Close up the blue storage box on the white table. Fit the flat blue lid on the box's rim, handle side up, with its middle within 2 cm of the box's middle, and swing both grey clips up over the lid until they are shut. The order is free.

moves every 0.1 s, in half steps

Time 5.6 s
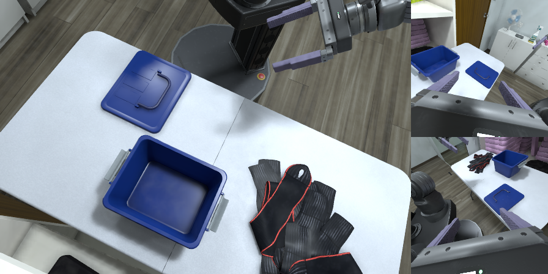C568 R467623443546571446422502437110e490557542 L548620353416555499497497600110e619578437

R499500502 L499498502500500500460
L479518510498504499460
L445546524498512499460
L424564531499516497460
L418568532498518496460
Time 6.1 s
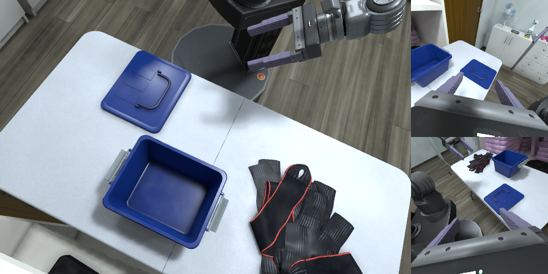C568 R467623443546571446422502437110e489557542 L535631358417556506506498600083e619578433

L420568533498518496460e497504454
L423568532498516496461
L423568532498516496500
L425570532498516496500
L427574530497516498500e478508425
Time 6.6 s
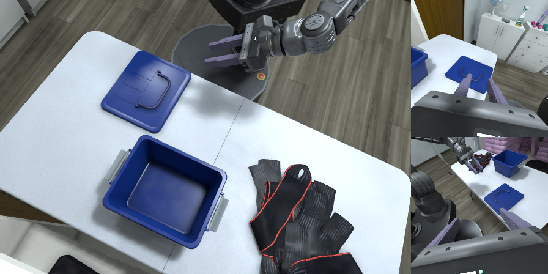C568 R467623443546571446422502437110e490557542 L513651366421558519523499597040e616578417

L428576528497516498500e476516418
L430578528498516496500e466518414
L433578527498514496500
L434580526498514496500
L434580526498514496500
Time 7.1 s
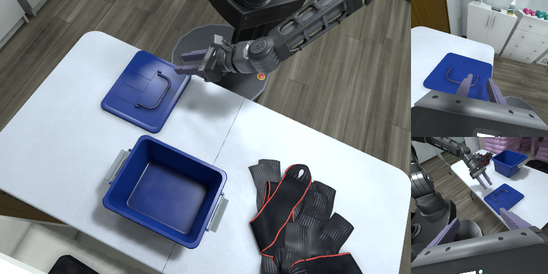C568 R467623443546571446422502437110e490557542 L494673374426560530538500593040e606585393

L443566524497510498500
L457546517497506498500
R502498504 L474524509498504499500
hold
L501500503
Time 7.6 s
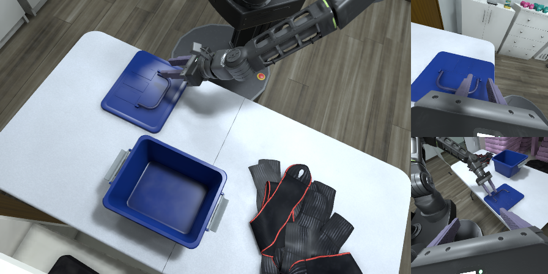C568 R467623443546571446422502437110e490557542 L486682377428561533543500590040e598592381

hold
hold
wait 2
L501496503
hold
hold
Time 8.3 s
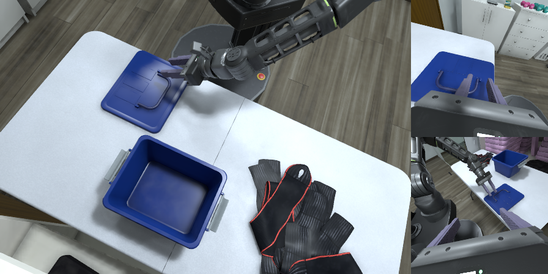C568 R467623443546571446422502437110e490557542 L486682377428561533542500591040e598591381

L501502503
L490522508
L477542513
L477548513
L483542510
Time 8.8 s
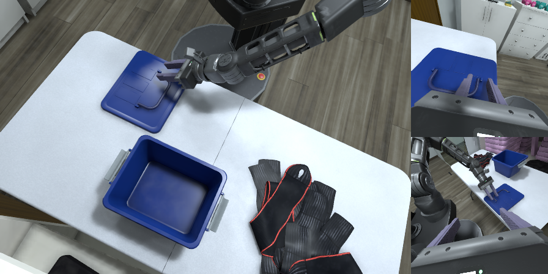C568 R467623443546571446422502437110e490557542 L481691379428561534543500591040e595597376

L491532506
L496524502
L499514502
hold
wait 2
L502502501498500499460
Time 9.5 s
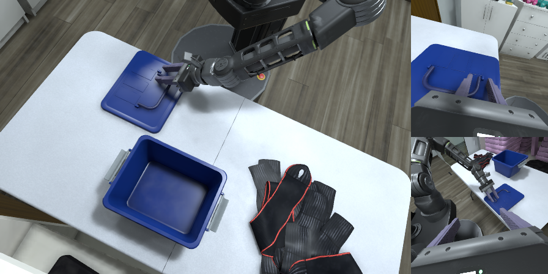C568 R467623443546571446422502437110e490557542 L480695379428561533543500591040e594602373

hold
hold
hold
hold
hold
hold
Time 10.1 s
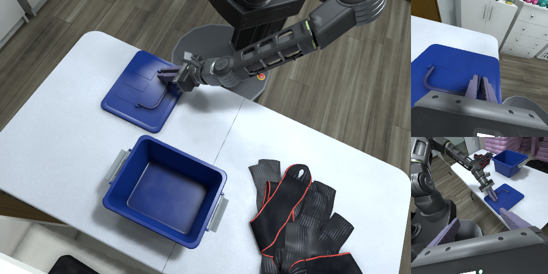C568 R467623443546571446422502437110e490557542 L480695379428561533542501591010e594601373

hold
hold
hold
L499478502501492498500
L493438503501482498500
L489410495500472500500
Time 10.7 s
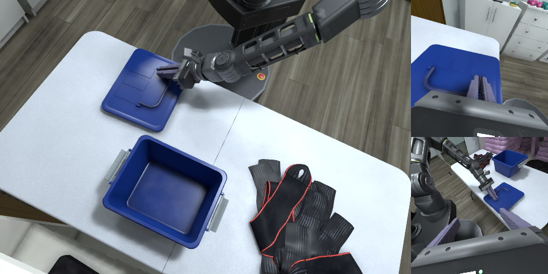C568 R467623443546571446422503437110e490557542 L479689379427562529536500593008e594596376

L489408481499466502500
L489412471499464502500
L490416464499462502500
L491420460501462503500
L492424458501462503500
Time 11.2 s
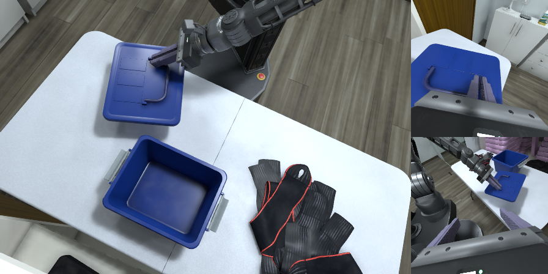C568 R467623443546571446422502437110e489557542 L477666371422562502502500600008e596576392

L493436449499462502500
L494452441499464502500
L496466427499464502500
L501480413499462502500
L501490406499462502500
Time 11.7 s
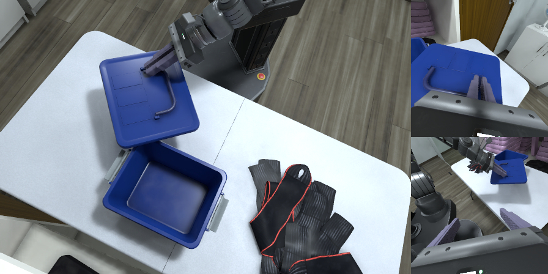C568 R467623443546571446422502437110e490557542 L475655352426562474467500594008e589566401

L502496405499462502500
L502498407498462499500
L503498410498464499500e435482492
L503496413498464499500e439490490
L504494416497466501500
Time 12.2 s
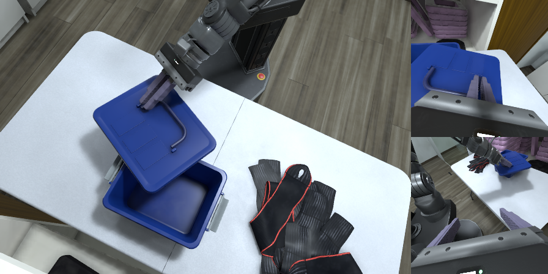C568 R467623443546571446422502437110e490557542 L476655326439562450436499577008e574563397

L504496418497468501500
L505498414498466499500
L506500410498464499500
L508506414498466499500
L510514420500472500500e499562434
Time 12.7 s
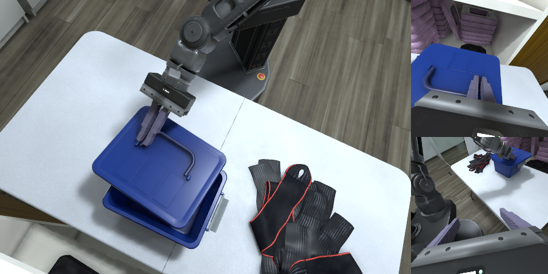C568 R467623443546571446422502437110e490557542 L477655302458561433415500552008e568570386

L509520429500478500500e500562442
L509520441498484499500e498558453
L505512467498492499500e497536472
Le501514488
L501496503
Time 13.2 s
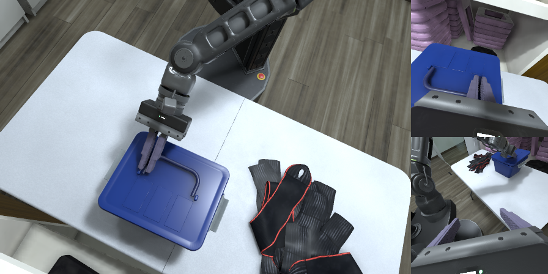C568 R467623443546571446422502437110e490557542 L479659289468562429409500541008e568582376

hold
hold
L501504503502502497500
L500510507507502493500
L500512507
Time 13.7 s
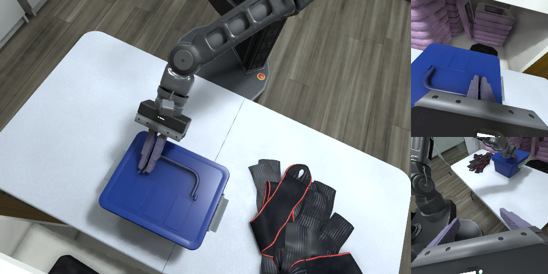C568 R467623443546571446422502437110e490557542 L478661290469565431409501542008e567582375

L499510504501502498500
L502510501
L502508501
L502506501
L503500499
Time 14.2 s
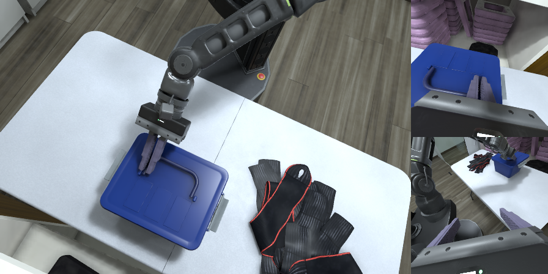C568 R467623443546571446422502437110e490557542 L478664289468565431410501543008e567584374

L504498498e506510494
L502498497e508516491
Le506510494
hold
hold
L502498501500500500540
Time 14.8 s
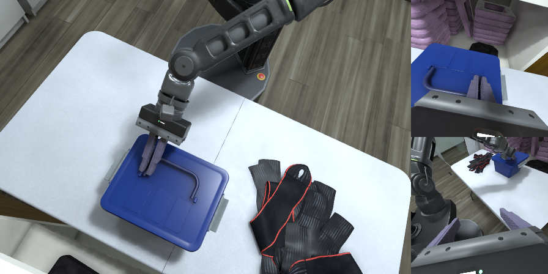C568 R467623443546571446422502437110e490557542 L479664289468565431410501543008e569586373

L502496501500500500540
L502494501500500500540
L501494503500500500540
L501494503500500500540
L501488503498500499540
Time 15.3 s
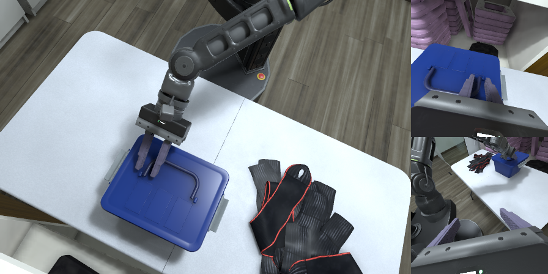C568 R467623443546571446422502437110e490557542 L479663288468566431410502543034e569586373

L500462507498502496540
L498438513496504492540
L494446523490506483540
L491470530485510473540
L489484534482512469540
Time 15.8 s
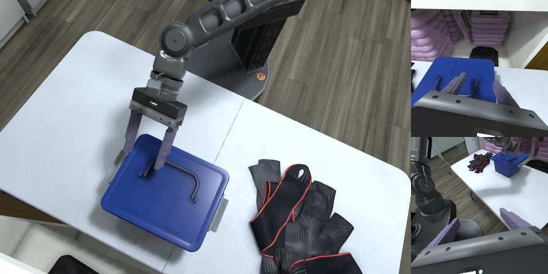C568 R467623443546571446422502437110e490557542 L477653294474564427414520548079e567579377

L489488534484510470535
L489490534484510470500e481502497
L489492534484512470500e483506493
L489494534484512470500e483508493
L490496532484512470500e483516489
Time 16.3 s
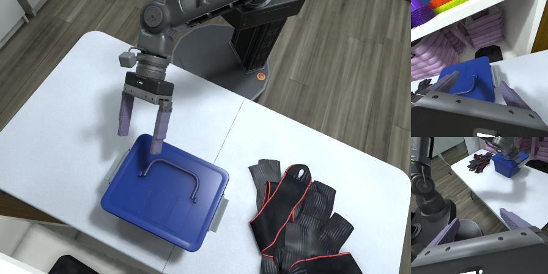C568 R467623443546571446422502437110e490557542 L474651302484558420430551551110e561579377

L492496526487508477500e486516488
L495496518491506484500
hold
L502498504498500499500
hold
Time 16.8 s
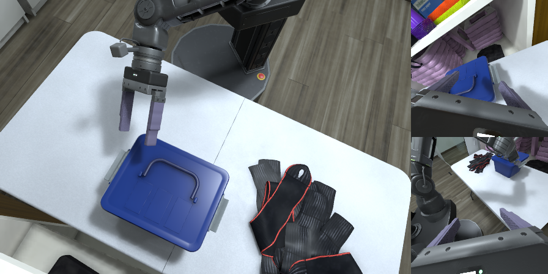C568 R467623443546571446422502437110e490557542 L473651305486555417438560550110e559581375

L501498503
hold
hold
L498536496499502487500
L495570489497502476500
L501572474496502478500e472566462
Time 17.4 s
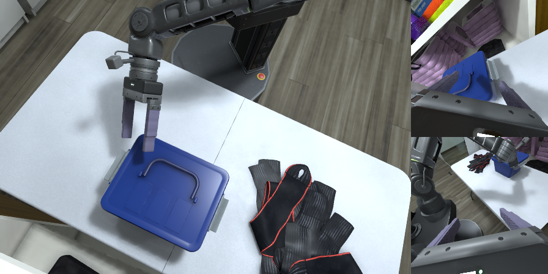C568 R467623443546571446422502437110e490557542 L472661303491555417446567550110e555587372

L512558465497502486500e491558470
L519542455499500494500
L514526454e506536485
L506506473501498503500e507522490
L501488496500496507500
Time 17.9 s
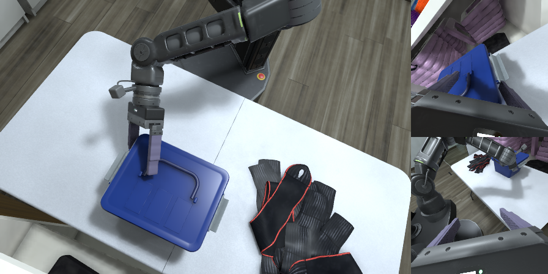C568 R467623443546571446422502437110e490557543 L475669293494555417447569549110e555598366

L493480510499494512500
L490484515500492514500
L488488514502490518500
L491486513503490521500
L498484511502488523500
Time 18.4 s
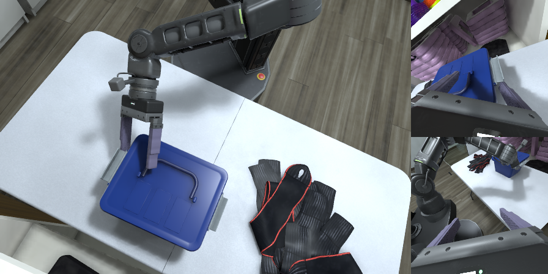C568 R467623443546571446422502437110e490557542 L472665296492555417433559545110e556598366

L504484508501488527500
L508486506503488528500
L511488505504490529500
L512492503504492529500
L514494500504492529500
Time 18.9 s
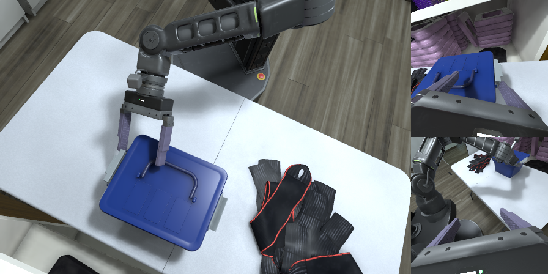C568 R467623443546571446422502437110e490557542 L475663297485555418415536539110e563598366

L514496497505494528500e535496505
L514500497505498525500e535498505
L496498502503506517500e530512499
L477494509502514508500
L468496500501518503500
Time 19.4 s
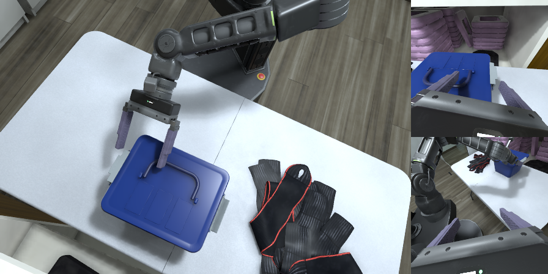C568 R467623443546571446422502437110e490557542 L473663297472555421413520544110e571599367

L471500490500516500500
L480502484500512500500
L488502485498510499500
L497500493
L501498498
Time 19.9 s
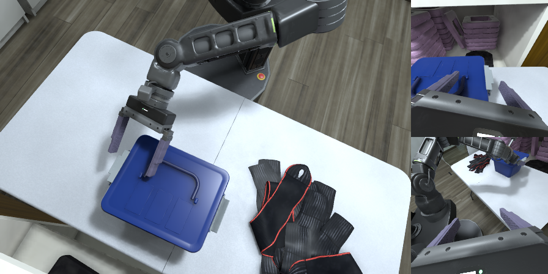C568 R467623443546571446422502437110e490557542 L469664293466555424417521552110e570601366

hold
hold
L505500496503494507460
L507504490505490513460
L504502493505490511460
L500498500504494508500
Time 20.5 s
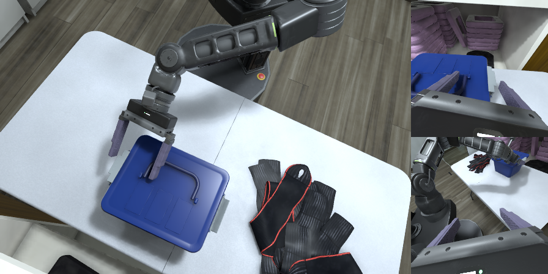C568 R467623443546571446422502437110e490557542 L470665291467555423413514548105e571603365

L499494502503496507460
L502494501501496506460
L502496501501496503460
L502496501500498500460
L501498503500500500460
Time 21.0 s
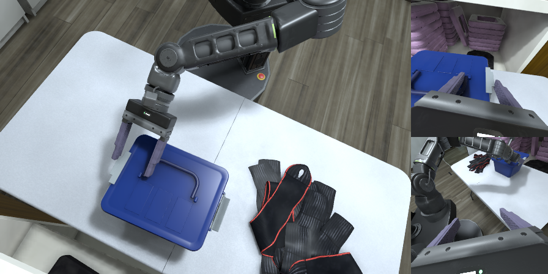C568 R467623443546571446422502437110e490557542 L470664291467555423411509545082e571604365

L501498503498500499460
L501498503498500499460
hold
hold
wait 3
L501498503498500499528
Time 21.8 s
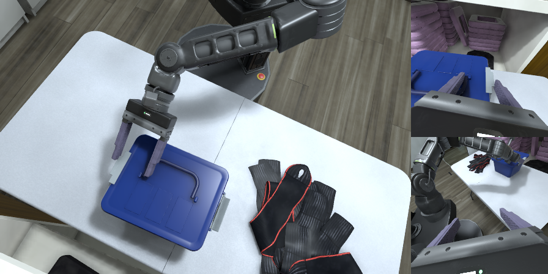C568 R467623443546571446422502437110e490557542 L470664291467555423411509545082e571604365

hold
hold
hold
hold
hold
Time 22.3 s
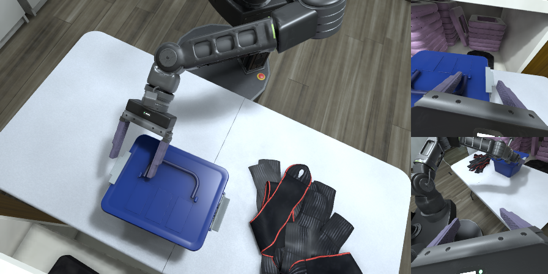C568 R467623443546571446422502437110e490557542 L470664291467555423411510545100e571604365

hold
hold
L502488501
L507460500501500503500
L520438499504498508500
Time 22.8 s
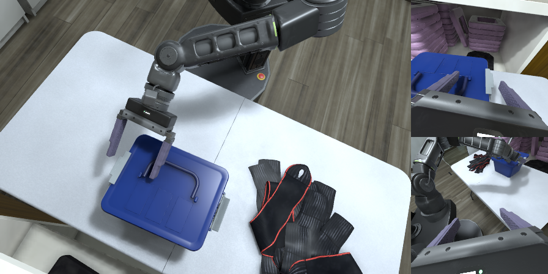C568 R467623443546571446422502437110e490557542 L470661291466554423411509545110e572602366

L551450496510494517500
L577474489516490526500
L589488486519488530500
L588492487519488530500
L588492487518488531500
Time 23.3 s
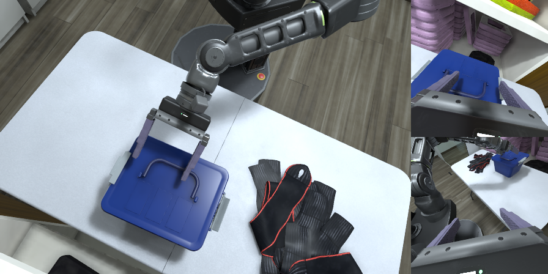C568 R467623443546571446422502437110e490557542 L490653288460557428408482536110e591598373

L585492488516488530500
L587492486517490528500
L588492487519490530500
L588492487518488531500
L583490488517488528500
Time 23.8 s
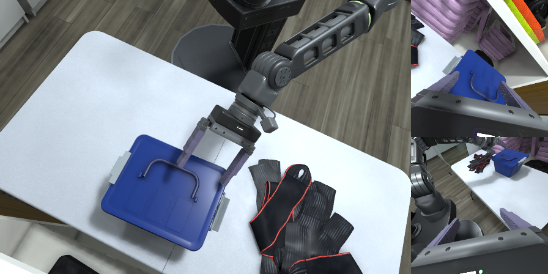C568 R467623443546571446422502437110e489557542 L514652284451556433415451520110e610601385

L564492490513492521500
L542494495507494514500
L520496499504498508500
hold
hold
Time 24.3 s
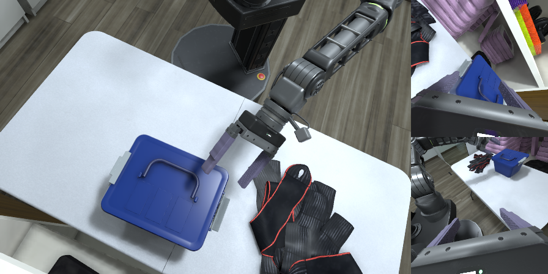C568 R467623443546571446422502437110e490557542 L524651282447555435421440513110e616605390

hold
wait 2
L501500503
hold
hold
L499504502502498501500
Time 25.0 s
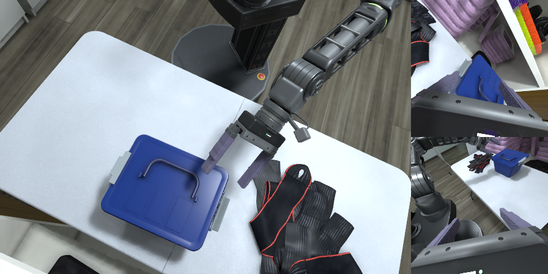C568 R467623443546571446422502437110e490557542 L524651282448555435421440513110e616605390

L498534499508496510500
L496564495515494517500
L481570489513496516500
L464558485509498511500
L456544483
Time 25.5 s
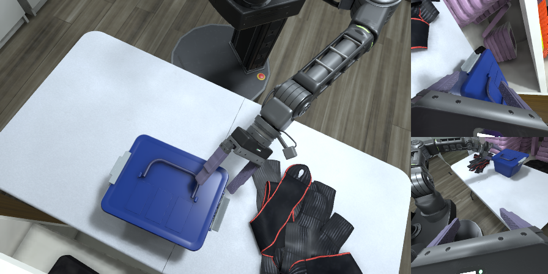C568 R467623443546571446422502437110e490557542 L519666280443555438428430504110e613614384

L457526478
L476504486497502498500
L499488497495504497500
L513482502493506493500
L518484502491508489500
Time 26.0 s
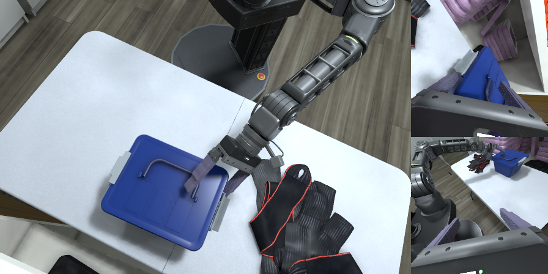C568 R467623443546571446422502437110e490557542 L514668276443555439427432507110e609616380

L515486503487510487500
L512486503484510484500
L508484506483512482500
L504484508482512480500
L499486509481512478500
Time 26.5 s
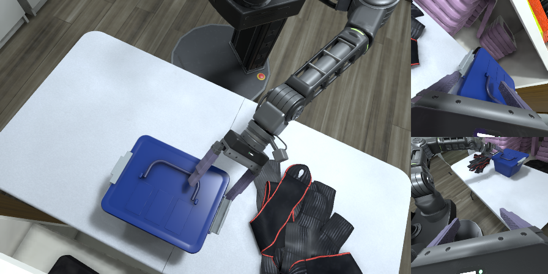C568 R467623443546571446422502437110e490557542 L517664277445555436419447524110e611612382

L495488511481512478500
L493492510481510478500
L492496512482506476500
L488498511482504476500
L489496509485502480500
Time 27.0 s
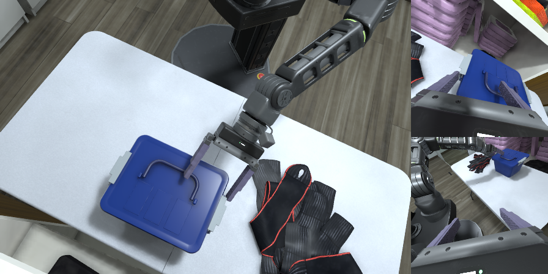C568 R467623443546571446422502437110e490557542 L515663279453555431412472538110e609607382

L503496499490494486500
L521494487496486492500
L522498478498484499500
L512500472500484500500
L501502474500488500500
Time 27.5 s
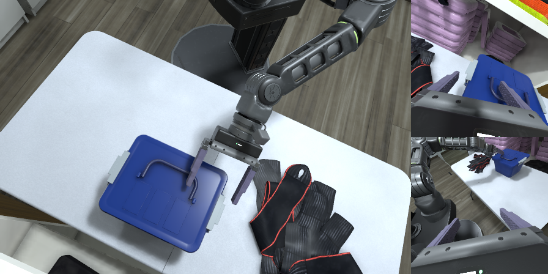C568 R467623443546571446422502437110e490557542 L518663276463555425407480531110e606609379

L498502482500490500500
L498500492
hold
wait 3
L502496501
hold
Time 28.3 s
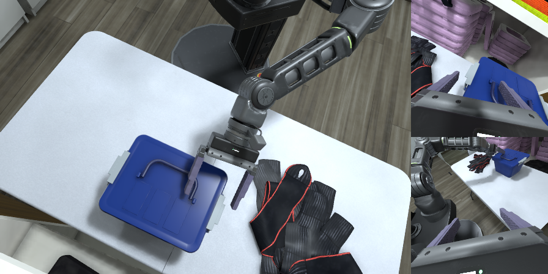C568 R467623443546571446422502437110e490557542 L518664272468555423405480525110e604611377

hold
hold
L493500500496506495460
L486504495495512489460
L489502495495510489460
L496498499496508492460
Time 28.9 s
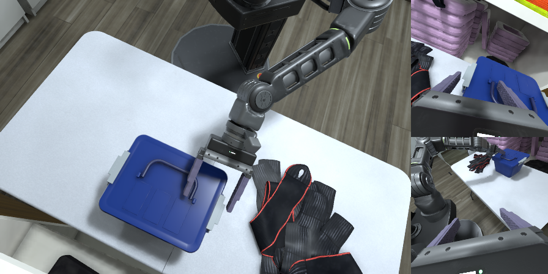C568 R467623443546571446422502437110e490557542 L516664271466555423406486531096e602610376

L499496502497506493460
L501496503499504494460
L502496501499502497460
L503498502498500499460
L503498502498500499460
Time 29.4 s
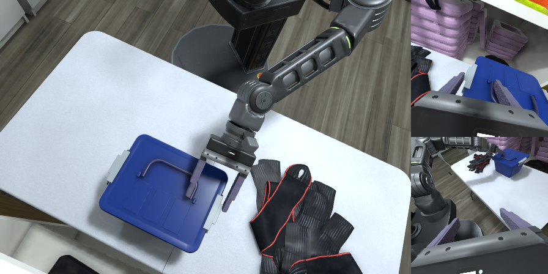C568 R467623443546571446422502437110e490557542 L515664271466555424407490534081e602609376

hold
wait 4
L501496503499500497529
hold
hold
L502498501
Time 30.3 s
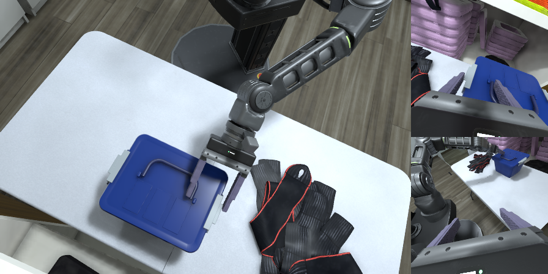C568 R467623443546571446422502437110e490557542 L515664271466555424407490535081e602609376

hold
hold
hold
hold
L501490506
